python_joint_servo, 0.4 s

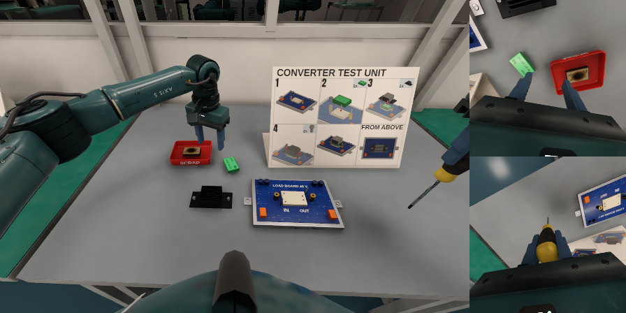R joints 119 81 -94 113 -76 111 -134, 348 -393 1025, -1 -1 -100, 20 98 -1, 29. L joints 86 15 -83 65 -96 94 23, 565 73 886, 1 0 -100, 45 90 0, 60. Torso joints 316. Base. Head 0 43. Camera 112 0 1249, 73 0 -68, 0 -100 0
right.servo_j([2.084, 1.421, -1.646, 1.975, -1.323, 1.945, -2.347])
right.gripper.move(0.029)
left.servo_j([1.506, 0.255, -1.442, 1.130, -1.682, 1.641, 0.405])
left.gripper.move(0.060)
torso.move(0.316)
base.move(0.000, 0.000, 0.000)
head.move(0.000, 0.750)

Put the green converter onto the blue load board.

right.servo_j([2.084, 1.421, -1.646, 1.976, -1.323, 1.944, -2.346])
right.gripper.move(0.000)
left.servo_j([1.450, 0.158, -1.407, 1.166, -1.743, 1.651, 1.231])
